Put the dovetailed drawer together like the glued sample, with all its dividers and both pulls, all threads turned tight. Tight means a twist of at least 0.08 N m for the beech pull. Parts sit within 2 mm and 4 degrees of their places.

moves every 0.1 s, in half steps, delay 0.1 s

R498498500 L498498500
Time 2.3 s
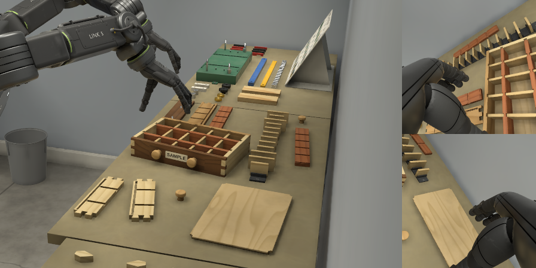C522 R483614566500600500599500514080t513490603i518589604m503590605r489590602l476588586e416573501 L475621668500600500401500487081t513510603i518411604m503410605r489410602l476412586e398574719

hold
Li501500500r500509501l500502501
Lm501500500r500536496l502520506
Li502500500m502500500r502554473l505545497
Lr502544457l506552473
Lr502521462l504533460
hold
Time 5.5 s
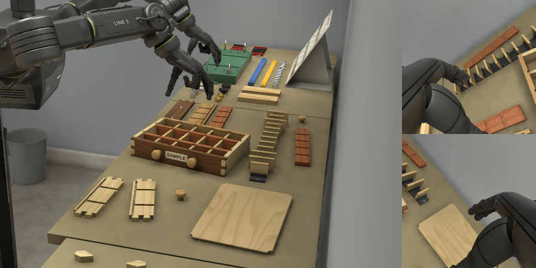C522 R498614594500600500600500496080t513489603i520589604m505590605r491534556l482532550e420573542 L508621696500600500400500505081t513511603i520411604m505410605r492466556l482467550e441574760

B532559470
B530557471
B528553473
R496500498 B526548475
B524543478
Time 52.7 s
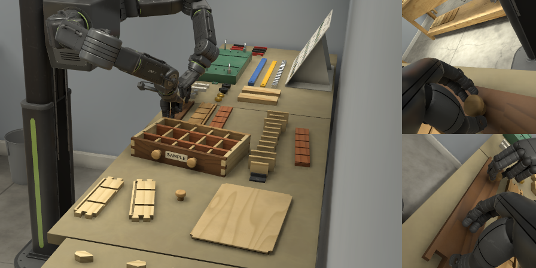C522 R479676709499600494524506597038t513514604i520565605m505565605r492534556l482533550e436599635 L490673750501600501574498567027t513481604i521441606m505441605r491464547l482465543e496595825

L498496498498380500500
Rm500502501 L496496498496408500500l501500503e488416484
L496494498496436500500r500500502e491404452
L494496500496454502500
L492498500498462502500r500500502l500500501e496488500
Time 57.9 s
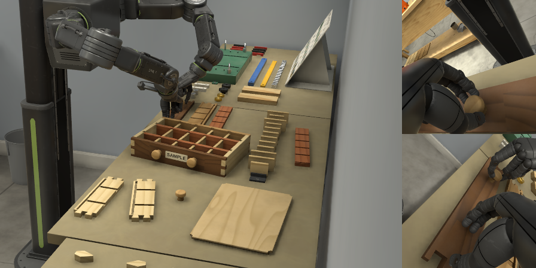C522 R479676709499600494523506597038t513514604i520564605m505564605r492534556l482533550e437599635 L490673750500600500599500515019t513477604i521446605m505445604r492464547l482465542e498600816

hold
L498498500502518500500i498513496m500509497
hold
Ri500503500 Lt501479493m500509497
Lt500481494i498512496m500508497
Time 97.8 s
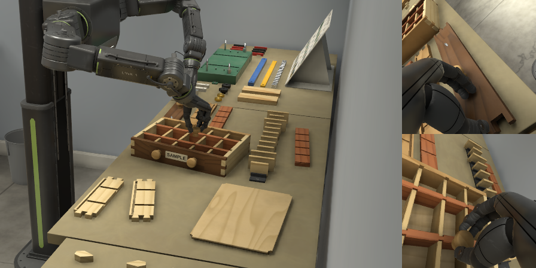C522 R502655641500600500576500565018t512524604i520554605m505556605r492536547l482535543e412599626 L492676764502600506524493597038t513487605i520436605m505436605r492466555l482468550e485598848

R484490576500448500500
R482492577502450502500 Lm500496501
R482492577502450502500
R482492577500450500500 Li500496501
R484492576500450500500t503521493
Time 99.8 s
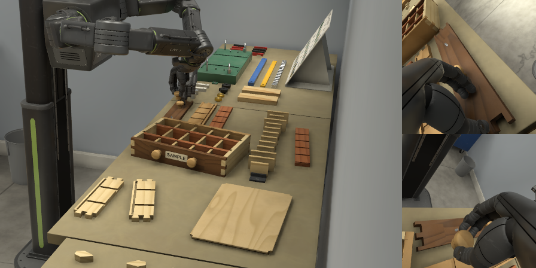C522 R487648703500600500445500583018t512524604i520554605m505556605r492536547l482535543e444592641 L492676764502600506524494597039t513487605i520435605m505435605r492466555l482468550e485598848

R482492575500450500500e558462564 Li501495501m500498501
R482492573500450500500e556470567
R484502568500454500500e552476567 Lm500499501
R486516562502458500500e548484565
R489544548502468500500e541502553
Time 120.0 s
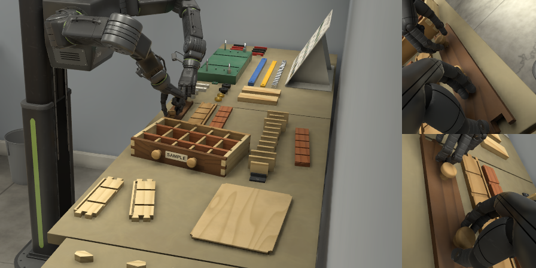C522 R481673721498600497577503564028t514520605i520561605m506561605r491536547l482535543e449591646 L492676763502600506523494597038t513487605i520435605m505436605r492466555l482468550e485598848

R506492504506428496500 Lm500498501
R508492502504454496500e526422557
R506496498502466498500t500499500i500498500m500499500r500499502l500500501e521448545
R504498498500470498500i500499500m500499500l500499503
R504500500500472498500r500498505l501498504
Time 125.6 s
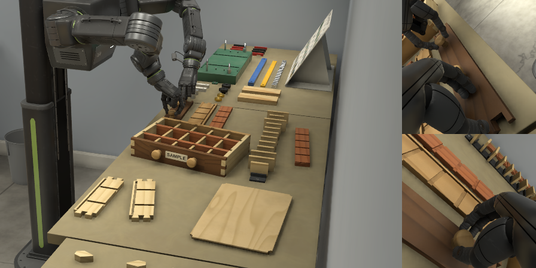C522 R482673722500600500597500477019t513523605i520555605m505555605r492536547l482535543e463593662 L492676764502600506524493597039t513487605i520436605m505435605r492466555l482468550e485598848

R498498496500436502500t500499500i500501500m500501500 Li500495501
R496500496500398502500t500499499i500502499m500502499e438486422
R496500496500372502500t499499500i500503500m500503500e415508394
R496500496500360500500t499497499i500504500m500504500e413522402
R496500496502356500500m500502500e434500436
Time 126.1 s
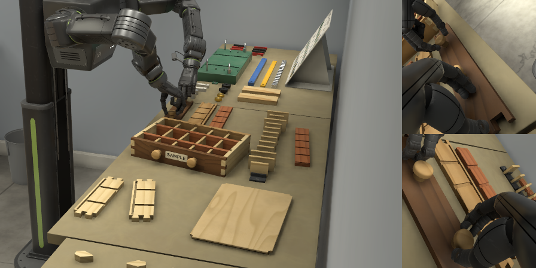C522 R482673722498600499595502532025t513520605i520559605m505558605r492536547l482535543e455589652 L492676764502600506524494597039t513487605i520436605m505435605r492466555l482468550e485598848

R498498500504362500500t500498500i499502500e478444495 Lm500498501
R502494502506386498500 Li500494500
R508490502508422496500i499499500m500498500e532398575
R510490498504460496500i500498500m500497499e522428555
R508494498502484496500 Li500494501
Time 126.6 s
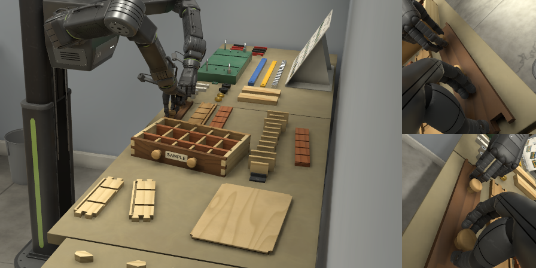C522 R481673722499600499541501591030t513518604i519561605m504560605r492536547l482535543e451579651 L492676764502600506524493597039t513487605i520435605m505435605r492466555l482468550e485598848

Rm500499500r500500501l500499501
Rm500501501r500499504l500500502
Rr500500503l501498504
Rr500500503
Rr500500502
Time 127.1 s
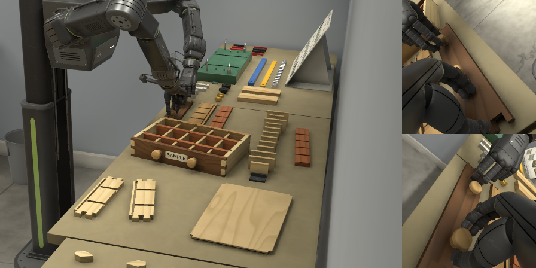C522 R483672721500600500538500593029t513518605i519560605m504560605r492535551l482534546e452575654 L492676764502600506524493597039t513487605i520436605m505435605r492466555l482468550e485598848

Rl500500501 Li501494501
Rr500499501
Li501493501
hold
R498502500
Lm500499501
hold
Li501493500
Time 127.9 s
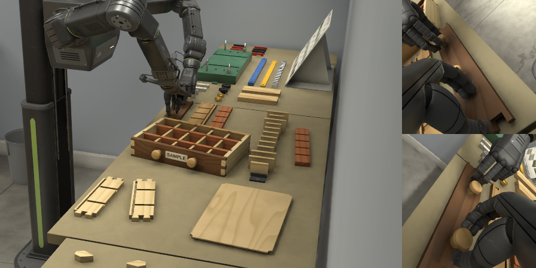C522 R482673721500600499538500593029t513518605i519560605m504560606r492534553l482533547e452576654 L492676764502600506524494597039t513487605i520436606m505435605r492466555l482468550e485598848

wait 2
Re500506496
R498500502e491528476
Re483554458
Rm501500500e475574447
Rt500501500r500500501l500500501e473578449 Li501493501
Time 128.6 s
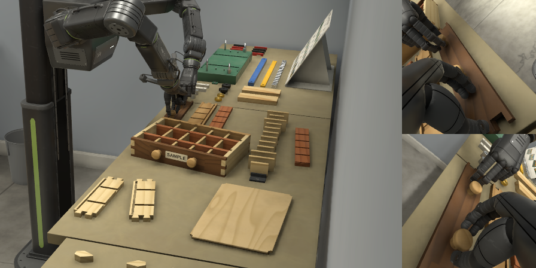C522 R482673722500600499538501593029t513518605i519560605m504560606r492534553l482533547e451579651 L492676764502600506524494597039t513487605i520435605m505435605r492466555l482468550e485598848

Rr500500502
Rl500500501e487534480
Rl500500501 Lm500499501
Rr500500501
hold
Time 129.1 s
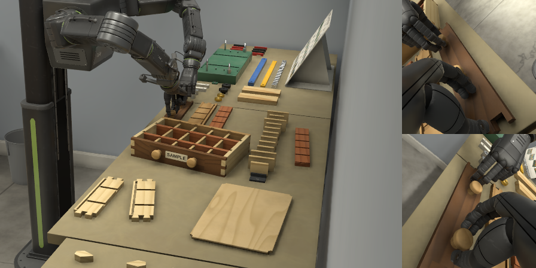C522 R482673722500600499538501593029t513518605i519560605m505560605r492534554l482533549e447589644 L492676764502600506524493597039t513487605i520436605m505435605r492466555l482468550e485598848

Rl501499501
R498500500500498500500
R500500500500478500500e500516496
R500500500500452500500e496548488 Li501492501
R500500502502430500500
R498500502502412502500 Lm499500501
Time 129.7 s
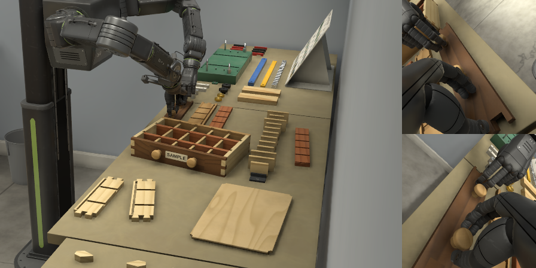C522 R483673722500600499524501597029t513518605i519560605m505560605r492534555l482532550e447592643 L492676764502600506524493597039t513487605i520436605m505435605r492466555l482468550e485598848

R496498502502388502500
R496498502504370500500
R496496504504360500500e566532566
R496496504504376502500
R498496504502418502500
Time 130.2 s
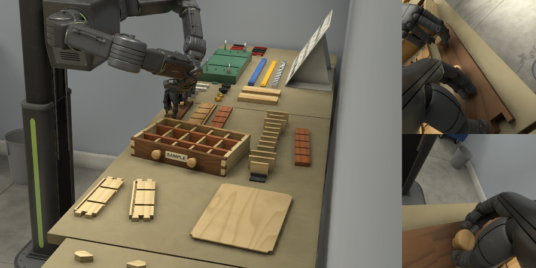C522 R482673722500600500445500584029t513518605i519560605m505560606r492534555l482532550e453605648 L492676764502600506524493597038t513487605i520436606m505435605r492466555l482468550e485598848

hold
Li502492500m500500501
hold
hold
Rt500502500i500498500m500497500
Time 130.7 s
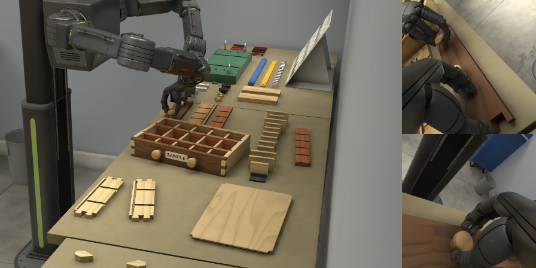C522 R482672722499600500425499567029t513518605i519560605m505560606r492534555l482532550e458606654 L492676764502600506524494597039t513487605i520435605m505436605r492466555l482468550e485598848

Rt500505500i500495500m500494500 Lm500499501
hold
Rt499500500i500495500m500496500
Rt501515496i500495498m500494497r500500499 Li500494501
Rt503530488i499487495m499487493r500500497l500500498
R500502500500504500500t505538481i498484493m499483491 Li500495501
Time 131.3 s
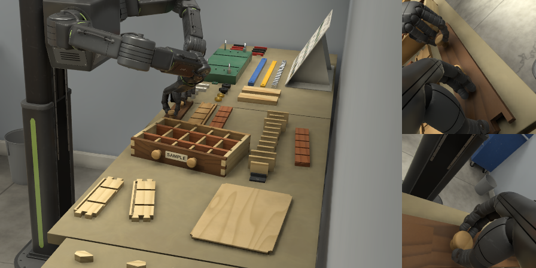C522 R482672722500600500426500567021t513521605i520555605m505554605r492534555l482532550e458606654 L492676764502600506524494597039t513487605i520434605m505435605r492466555l482468550e485598848

R500500500500536498500t504535483m499484492l501500498e481492476 Lm501499500
R500500498500576498500t504535483i497484494m499483492r500500498l501500498 Li500495500
R500500498500610498500t503533485m500484493r500500498e446476439 Li500496500
R500500498500624500500t503530487i498485495m501485493r500500498l500500498
R500500498502624500500t502527489i498486496m501486494r500500498l500500498e449448453
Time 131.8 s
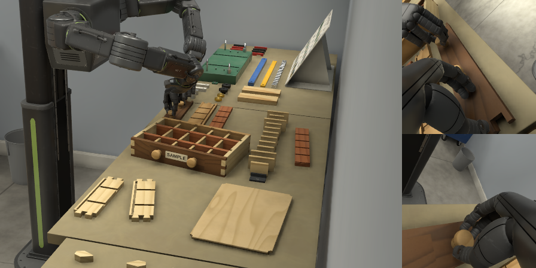C522 R482673722501600499459501591018t514524604i520555605m505554605r492534551l483533547e453604648 L492676764502600506524494597039t513487605i520434605m506435605r492466555l482468550e485599848

R500500496502618500500t501524491i498488496m499488495r500500498 Li500497501
R498500496502610500500t501522493i497489497m499489496r499500498l500501498e478432489
R496502498502600500500t500519494i498490497m500490496e478478485
R496502500502592500500t500517494r500501498e471536475 Li500498501
R496502500502598500500t500517494r500501499l500501499
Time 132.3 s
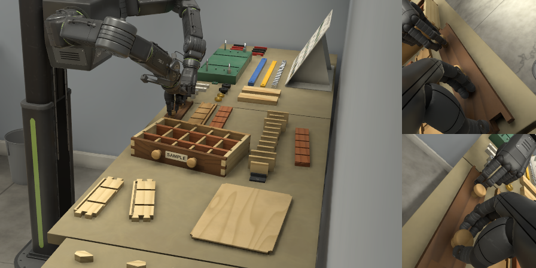C522 R482673722500600499536502593019t513524604i520556605m505556605r492534548l482533544e446593642 L492676764502600506523494597040t513487605i520433605m506435605r492466555l482468550e485598848

R500502498502612498500t502517495i499491497 Li500499501
R502500498500626496500t504521493i498489497m500487495r500501499
R504500498500632496500t504524491i498487496m500485494l500501500e529578529 Li500499501m499500501
R504500500500632496500t504525490i498486495m500484493r500501499e564540556
R504500504500628496500m499485494e603468591 Li500499500m499500500
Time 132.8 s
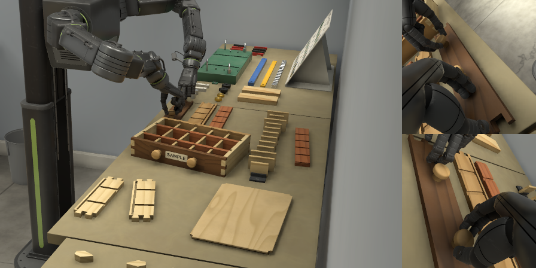C522 R482673722498600500592502539019t513524604i520555605m505556605r492535547l482535543e444609640 L492676764502600506524494597039t513487605i520434606m506435606r492466555l482468550e485598848

R504500500500608496500t503524490e613392619
R504500498498570496500e585392598
R504498496496536496500t504524491i497488497
hold
Li500500501
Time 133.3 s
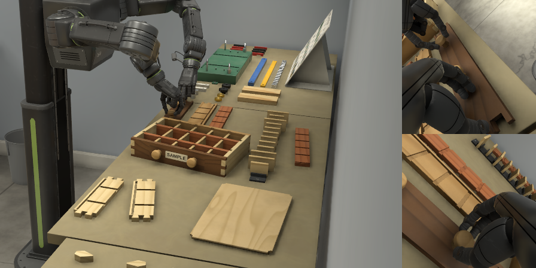C522 R482673722500600501599500483018t513523604i520554605m504554605r492536547l482535543e460597657 L492676764502600506524494597039t513487605i520434605m505435605r492466555l482468550e485598848

R502500496t502524491i498489496m501489495
Rt501519494i499492497m501492497 Lm501499501
R502500498498494500500t500507498i500497499m500497499e500488502
R500500498498484500500t499500500i500501500m499500500e496480498 Li500500501
R500500498498452500500t499499500m499501500 Li500501500
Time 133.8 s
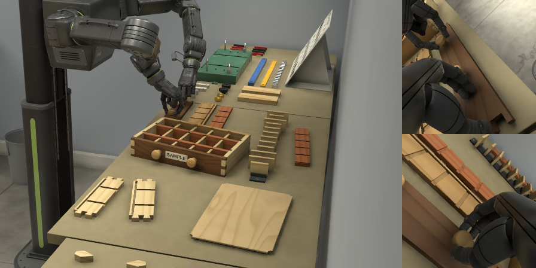C522 R482673722500600500599500483020t515521604i520554605m504553605r492536547l482535543e461596658 L492676764502600506524494597039t513487605i520434606m505435605r492466555l482468550e485598848

R498500498498416502500t499499500i500502500m500503500 Lm500499500
R496500498500388502500t499499500i500502500m500503500e428494418
R496500496500374500500t499497500i500504500m500504500e420504414
R498500496502368500500e430502432
R500500498502370500500i500502500e457482463 Li499502501
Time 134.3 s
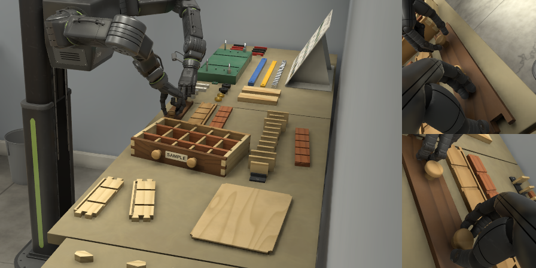C522 R482673722498600498589502545027t514518605i520559605m503558605r492536547l482535543e452592648 L492676763502600506524494597039t513487605i520435605m505436605r492466555l482468550e485598848

R502496500504394498500e484464494
R504494504506424496500i499499500
R504494504506448498500
R502496500502460500500i500499500e532424559
R504498498500466500500e525444547 Lm500498500
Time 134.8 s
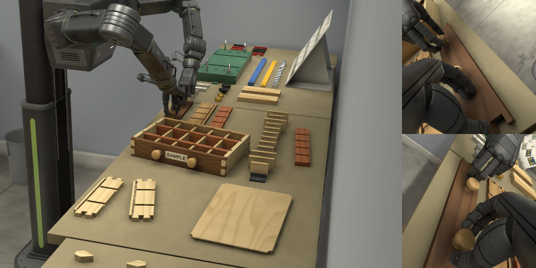C522 R482673722499600500545501589030t514517605i519560605m503559605r492536547l482535543e448585646 L492676763502600506524494597039t513487605i520435606m505436605r492466555l482468550e485598848

R504498500500466498500
R504500502500466498500 Li500502500
R500502500500446500500r500499501l500499501
R498500498500416500500t499501500m501501500r500498503l500500502
R498498500502390502500m502501500r500499505l500498504
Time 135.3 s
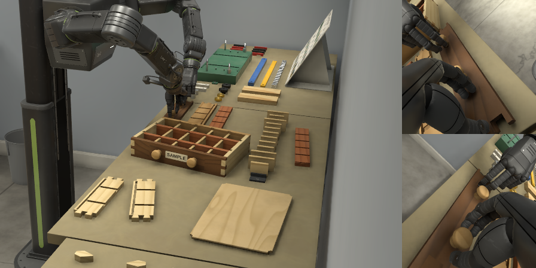C522 R483673722500600498518502598030t514517605i519560605m503559605r492535547l482535544e450586647 L492676763502600506524494597039t513487605i520435605m505435605r492466555l482468550e485598848

R498498502502374502500l500499503
R498498504504370502500r500499502l500500502e553556551
R496498504502368502500r500500502l501500501e564524570
R496496504502394502500 Li499503500
R498496502502434502500
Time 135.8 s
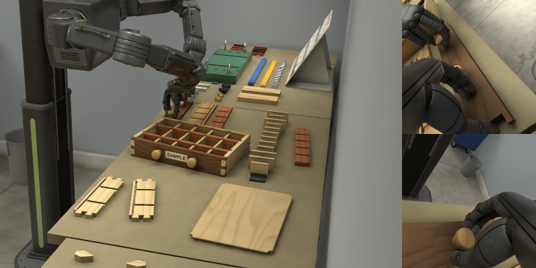C522 R482673722500600499436501577030t513518605i520560605m505560605r492534552l482534547e456602651 L492676763502600506524494597039t513487605i520435605m505435605r492466555l482468550e485598848

Rt500501500r500500502l500500501 Lm500499501
hold
Rl500500501
Rr500500501l500500501
Rt499504500i500496500m500497500l500499502
Rt499505500i500495500m500495500
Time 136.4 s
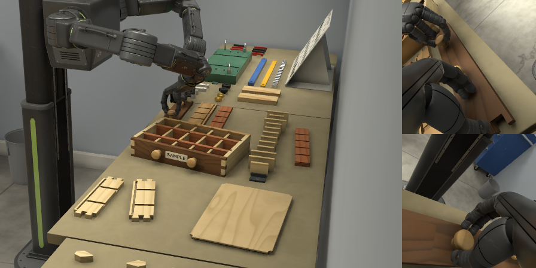C522 R482673722500600500422500563029t513518605i520560605m505560605r492534555l482533549e460603656 L492676763502600506524494597039t513487605i520435605m505436605r492466555l482468550e485598848

Rt500505500i500495500 Li499503500
Rt500501500i500499500m501500500 Lm501498501
Rt502518494i499491497m500492497r500500499l500500499
Rt504532486i498484494m499485493r500500497l501500498 Li500504500
R500502500498508500500t505536481i498481492m499482491
R500500500498544498500t504534483i498482493m499483492l501501498e479490475 Li499504500e504504494
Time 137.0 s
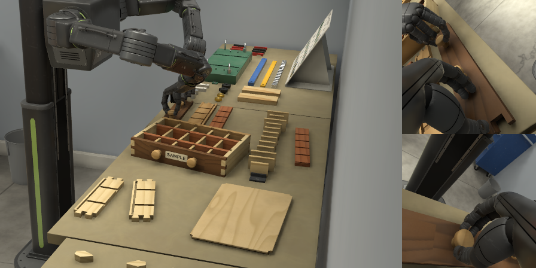C522 R482673722500600500422500563018t513525604i520556605m505556605r492534553l482533549e460603656 L492676763502600506524494597039t513487605i520435605m505436605r492466555l482468550e485598848

R500500500498584498500i497481493m499482492r500500498l501500498
R498500498500614498500t504532485i496482494m499483493r500500498e444472437
R500500498502628498500t504530486i497483494m500485494r500500498l500500498
R500500500502630498500t503526489i498484495m501487495r500500498l500500498e451438457
R502502500502624498500t503522491i498487496m501489496r500500498e476402495
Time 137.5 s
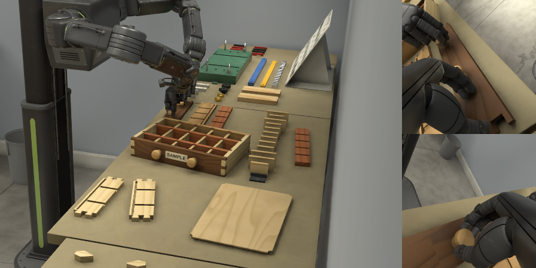C522 R482673722500600498475502597018t513525604i520556605m504556605r492534551l483533546e453598648 L492676763502600506523494597039t513487605i520435605m505436605r492466555l482468550e485598848

R502500500504602498500t502520492i498488496m500490496r500500498l500500498e503378536
R498500500504576500500t501519494i498489497e518380558
R494500502504556502500i498488497m500491497r499501499l500501499e500458514 Lm501497500
R496500502502548502500t500520493m500490497l500501499
R498500500500548500500
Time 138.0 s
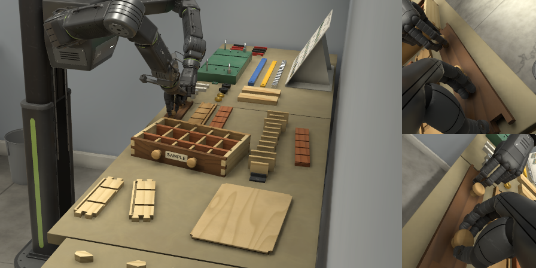C522 R482673722499600499537501593019t512524604i520555605m505556605r492534548l482533544e451580651 L492676764502600506523494597039t513487605i520435605m505435605r492466555l482468550e485598848

R500502498500554498500 Li499505500
R500502498498578496500t505519493i498491497m500490496r500501499l500501499
R502502498498604496500t506518494e483614474 Le506502492
R504502498500626496500m500490496r500501499
R504500500500634496500t506519493i498489496e541576533
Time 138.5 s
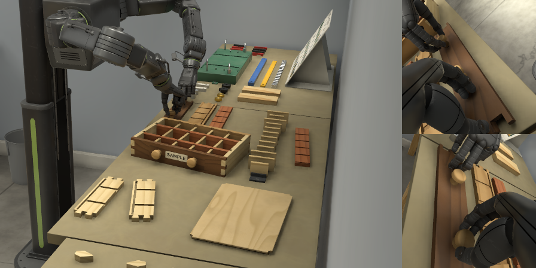C522 R482673722499600498577502564019t511525604i520556605m505557605r492535547l482535543e445598641 L492676764502600506523494597039t513487605i520435605m506435605r492466555l482468550e485598848

R504500500502632496500t504522492i498487496m499488496r500501500e574526570 Li499505500m500498501
R504500504500624496500t503525490i498485495m499488495e607440613 Le504502496
R504500500498590496500t503527489m499487495e593412608
R504500498496552496500m500488495
Rt504526489
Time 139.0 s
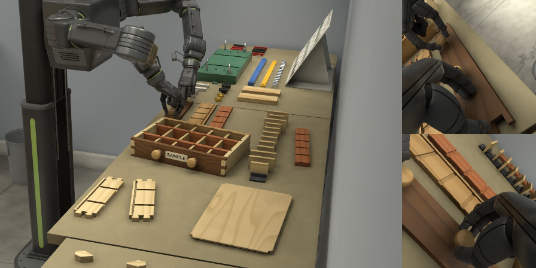C522 R482673722499600501599501488018t512524604i521554605m504555605r492536547l482535543e458600654 L492676763502600506523494597038t513487605i520435605m505436605r492466555l482468550e485598848

R502500498498508498500t504525490i497487496m501489496
Rt504524491i497488496m500490496 Li499506499m500497500
R502500498t503523491i498489496
Rt502522492m500491496
R502500498498498500500t501512496i499494498m500495498e502488504
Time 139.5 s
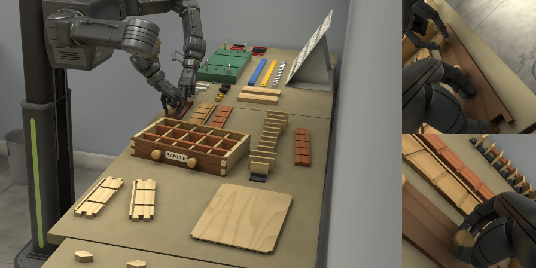C522 R482673722500600500598500482018t513524604i520555605m505555605r492536547l482535543e461596658 L492676764502600506523494597038t513487605i519437605m505435605r492466555l482468550e485598848

R502500498498490500500t500501500i499500500m500499500e500480506 Li500503500
R502500498498470500500t500499500i499501500m500501500 Lm500498501
R500500498500432502500t500499500i500502500m500502500
R498500498500400502500t500499500i500502500m500503500e436492424 Li500502501
R496500498500380502500t499499500i500503500m500503500e422508412 Li500501501m500498502
